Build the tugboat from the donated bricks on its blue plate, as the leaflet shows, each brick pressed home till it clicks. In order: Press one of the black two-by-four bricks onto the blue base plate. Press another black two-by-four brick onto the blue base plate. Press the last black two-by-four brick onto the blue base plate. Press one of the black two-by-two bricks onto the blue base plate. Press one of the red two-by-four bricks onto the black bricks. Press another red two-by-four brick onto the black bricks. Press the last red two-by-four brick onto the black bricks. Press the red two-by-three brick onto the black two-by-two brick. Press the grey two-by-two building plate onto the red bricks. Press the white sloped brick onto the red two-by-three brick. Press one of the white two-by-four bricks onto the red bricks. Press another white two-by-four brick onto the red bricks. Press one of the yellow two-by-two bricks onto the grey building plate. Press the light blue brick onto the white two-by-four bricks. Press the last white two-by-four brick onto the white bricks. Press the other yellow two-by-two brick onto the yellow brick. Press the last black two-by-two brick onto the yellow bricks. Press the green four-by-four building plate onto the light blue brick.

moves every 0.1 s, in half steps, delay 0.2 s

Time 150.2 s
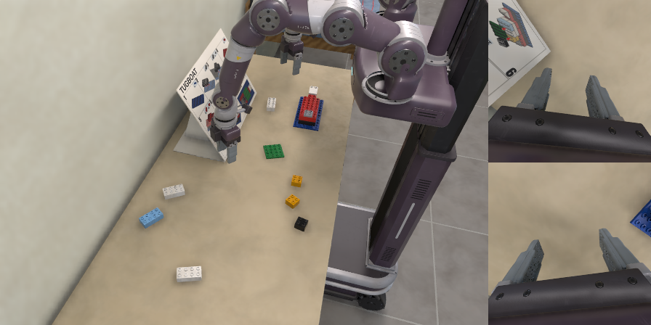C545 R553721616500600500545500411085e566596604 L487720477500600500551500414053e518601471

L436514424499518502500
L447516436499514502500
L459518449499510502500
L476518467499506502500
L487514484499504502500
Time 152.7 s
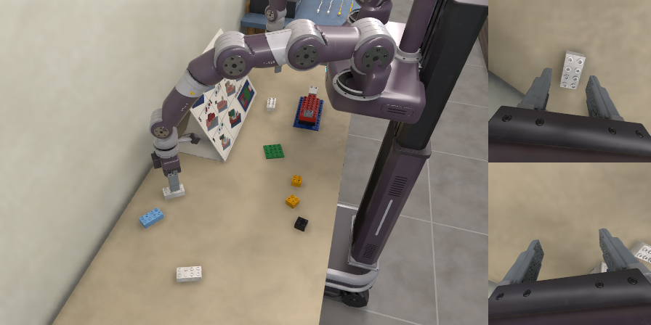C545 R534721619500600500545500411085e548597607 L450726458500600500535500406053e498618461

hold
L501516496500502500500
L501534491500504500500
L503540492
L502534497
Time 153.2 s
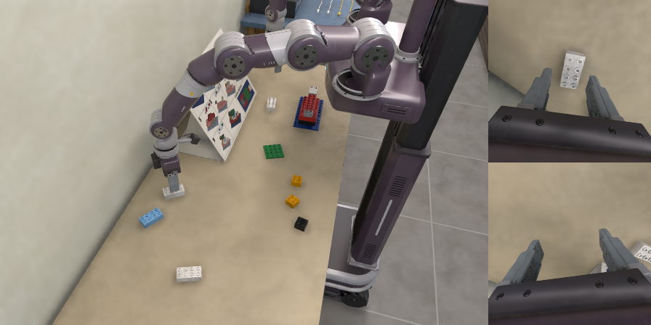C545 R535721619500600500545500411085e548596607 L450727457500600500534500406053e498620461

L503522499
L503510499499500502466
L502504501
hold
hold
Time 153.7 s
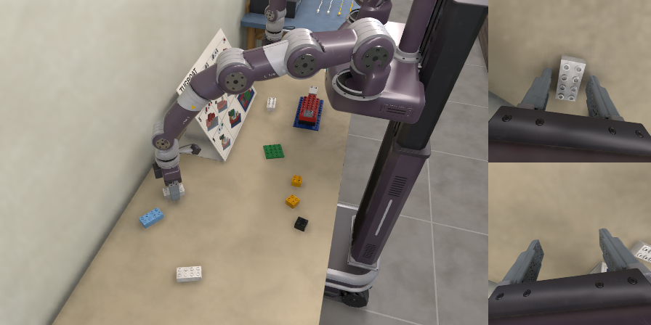C545 R534721619500600500545500411085e548596607 L450735456500600500533500406049e499629460

hold
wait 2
L503482499
L504466501
L517454511500496500500
L531450525501492498500
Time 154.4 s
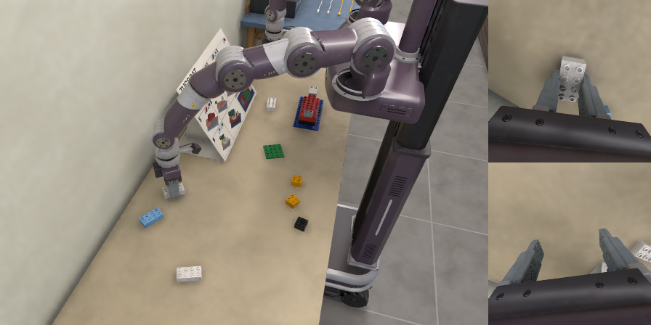C545 R534721619500600500545500411085e548596607 L450733456499600500533500406030e499627460

L552454544501488498500
L571464559501484498500
L582470569501482498500
L583474570501480498500
L583478570499480497500
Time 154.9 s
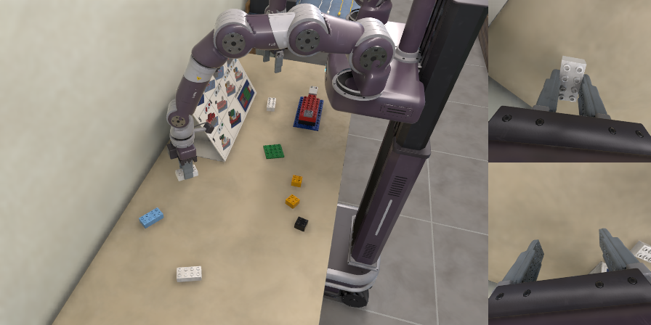C545 R534721619500600500545500411085e548596607 L462723467499600500543500410030e499607466

L585480571499480497500
L583482570501480498500
L581486573501480498500
L578490578501480498500
L574492580500478500500
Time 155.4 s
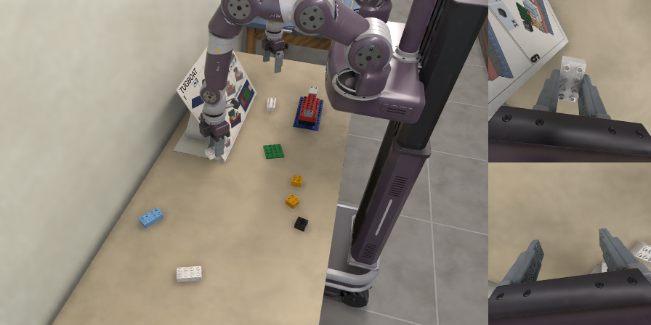C545 R534721620500600500545500411085e548596607 L484717486499600499559500419030e504594481

L573492582500478500500
L573490582501480498500
L576492581501480498500
L574492580500480500500
L572492579500480500500
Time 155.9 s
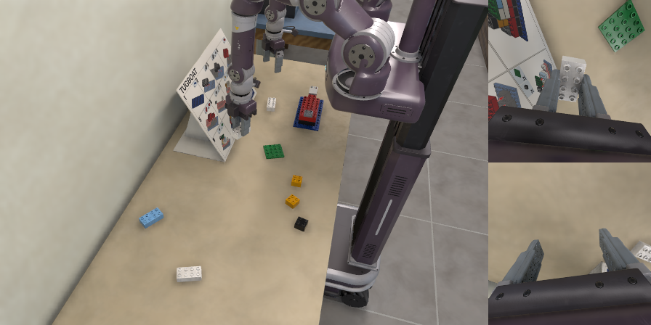C545 R534721620500600500545500411085e548596607 L504715509500600500573500432030e513589501

L570492583500480500500
L569492584500480500500
L569490584500480500500
L569490584500480500500
L571490585500480500500
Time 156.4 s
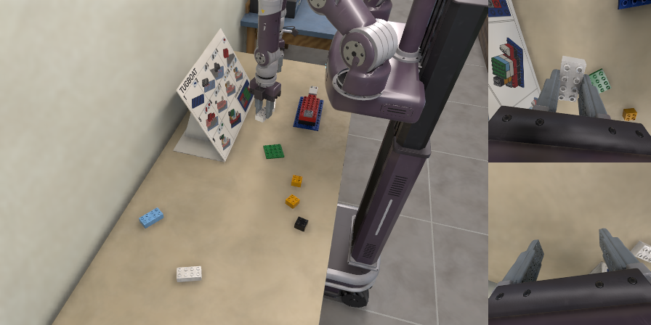C545 R535721620500600500545500411085e548596607 L524714530500600500585500447030e528587521

L569492587499480502500
L571494585499478502500
L571496581502480501500
L569498577503482499500
L561500564501484498500
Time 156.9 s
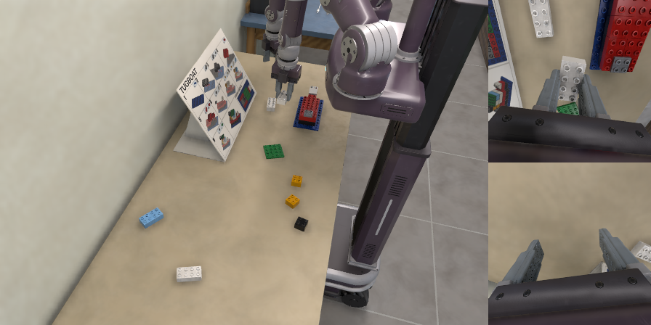C545 R535721620500600500545500411085e548596607 L543712553499600499593500464030e548587536

L548502551501486498500
L530506534503490499500
L519508518
L509504508
hold
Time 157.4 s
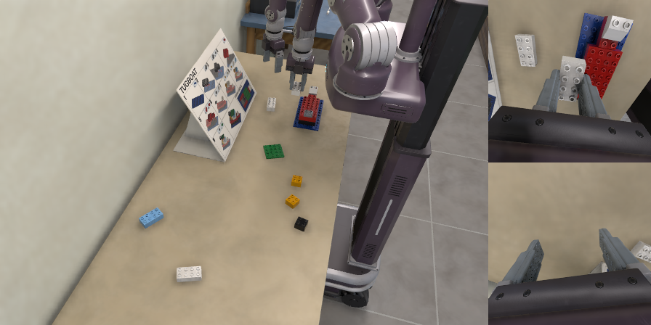C545 R535721620500600500545500411085e548596607 L555713567500600499597500475030e561591541

hold
hold
B496500500
B483499500
B468498500
B460498500
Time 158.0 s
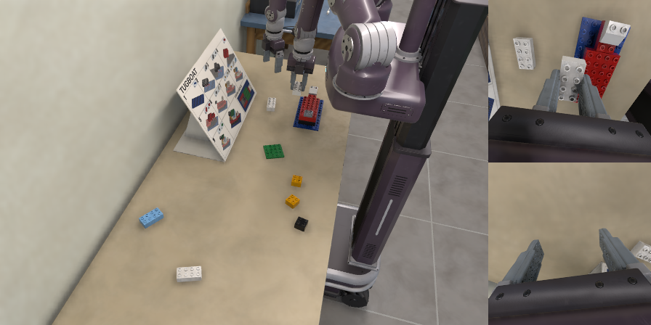C545 R535721620500600500545500411085e548596607 L556713568500600500597500475030e562592542

B463498499
B474498499
hold
hold
hold
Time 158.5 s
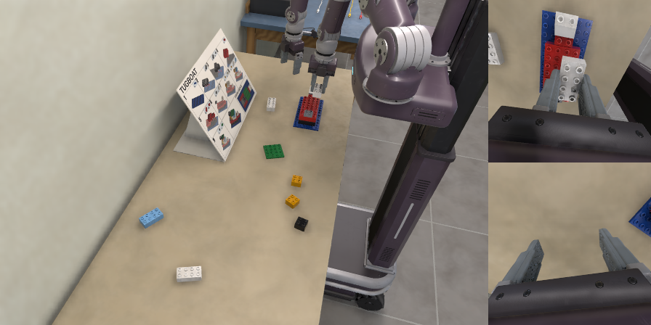C545 R554720616499600500545501411085e565596603 L575713564499600500597501475030e579592538

hold
hold
hold
hold
hold
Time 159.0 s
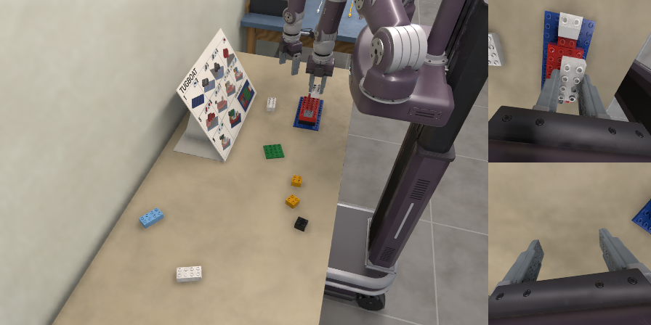C545 R552721616500600500545500411085e565596603 L573713564500600500597500475030e579591538

L497508501
L500514500
L501514498
L502510497
L501506498
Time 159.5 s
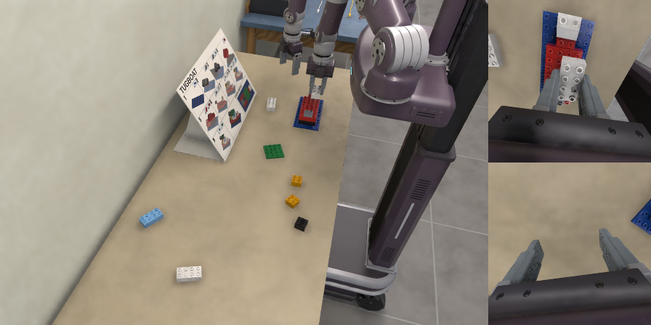C545 R552721616500600500545500411085e565596603 L573715565500600500597500475030e579593539

hold
hold
hold
L502498497
hold
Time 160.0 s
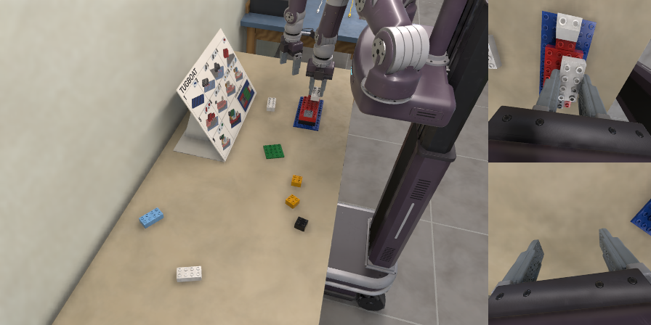C545 R552721616500600500545500411085e565596603 L573717565500600500597500475030e579595539

hold
L502506497
L504514498
L504518498
L502518497
L502518497
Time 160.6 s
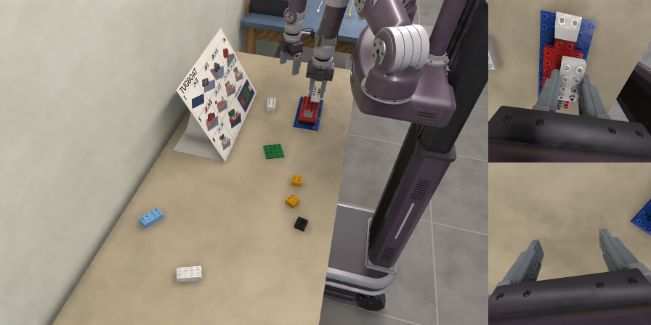C545 R552721616500600500545500411085e565596603 L574718565500600500597500475030e579596539

L501516498
L501512498
L501506498
L501502498
hold
